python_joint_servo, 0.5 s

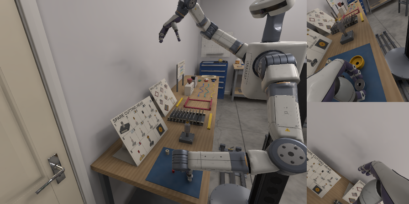R joints 122 12 -77 74 -98 100 -119, 564 3 648, 0 0 -100, 100 0 0, 96, tips 15 -12 123, 21 106 124, 4 106 125, -13 107 122, -28 104 102. L joints -5 49 -4 83 89 -80 -82, 359 396 22, -17 -5 -98, -26 96 0, 25, tips 15 -24 125, 24 -65 126, 6 -64 126, -10 -40 66, -21 -39 60. Torso joints 900. Camera 292 946 630, 37 -85 -37, -93 -37 -5
right.servo_j([2.122, 0.212, -1.341, 1.294, -1.719, 1.745, -2.083])
right.gripper.move(0.096)
right.move_thumb(0.015, -0.012, 0.123)
right.move_index(0.021, 0.106, 0.124)
right.move_middle(0.004, 0.106, 0.125)
right.move_ring(-0.013, 0.107, 0.122)
right.move_little(-0.028, 0.104, 0.102)
left.servo_j([-0.090, 0.859, -0.070, 1.456, 1.547, -1.402, -1.423])
left.gripper.move(0.025)
left.move_thumb(0.015, -0.024, 0.125)
left.move_index(0.024, -0.065, 0.126)
left.move_middle(0.006, -0.064, 0.126)
left.move_ring(-0.010, -0.040, 0.066)
left.move_little(-0.021, -0.039, 0.060)
torso.move(0.900)

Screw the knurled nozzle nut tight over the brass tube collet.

right.servo_j([2.122, 0.214, -1.341, 1.296, -1.718, 1.745, -2.083])
left.servo_j([-0.108, 0.878, -0.052, 1.510, 1.557, -1.406, -1.377])
left.gripper.move(0.008)
left.move_thumb(0.016, -0.035, 0.122)
left.move_index(0.023, -0.059, 0.125)
left.move_middle(0.006, -0.062, 0.124)
left.move_ring(-0.010, -0.040, 0.062)
left.move_little(-0.020, -0.040, 0.056)
